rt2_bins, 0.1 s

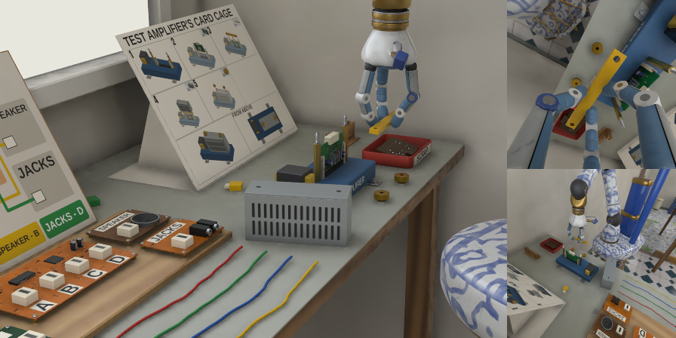R 396 18 131, 2 0 -100, 94 34 1, 27, tips 0 -15 149, 22 12 147, -21 12 147. Camera -461 1105 503, 70 -64 -32, -68 -73 -2

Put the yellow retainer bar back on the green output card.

0 140 137 131 128 128 127 232 128 128 128 128 128 128 128 128 128
